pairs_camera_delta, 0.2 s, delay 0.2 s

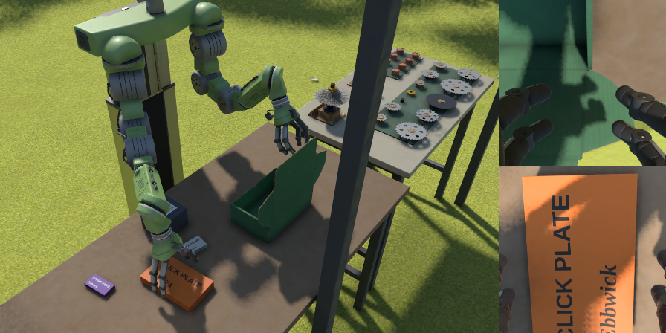R -225 324 1452, 16 83 53, -56 52 -65, 126, tips 19 -74 147, 18 74 146, -18 74 147, -18 -74 147. L 161 -70 1671, 34 91 25, 68 -42 60, 57, tips 18 37 146, 18 -36 147, -18 -36 147, -18 37 147. Base. Camera 2002, 1 -78 -63

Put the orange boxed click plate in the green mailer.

R: position x=+1 y=+7 z=+7 rotation rx=-0.1 ry=+0.1 rz=+0.0 grip=-3 thumb thumb_x=+0 thumb_y=+5 thumb_z=+2 index index_x=+0 index_y=-8 index_z=+3 middle middle_x=+0 middle_y=-7 middle_z=+3 ring ring_x=+0 ring_y=+7 ring_z=+3 | L: position x=+0 y=+0 z=+0 rotation rx=-0.1 ry=+0.0 rz=+0.0 thumb thumb_x=+0 thumb_y=-1 thumb_z=+0 index index_x=+0 index_y=+0 index_z=+0 middle middle_x=+0 middle_y=+0 middle_z=+0 ring ring_x=+0 ring_y=+0 ring_z=+0 | base forward=+0 left=+0 turn_left=+0.0
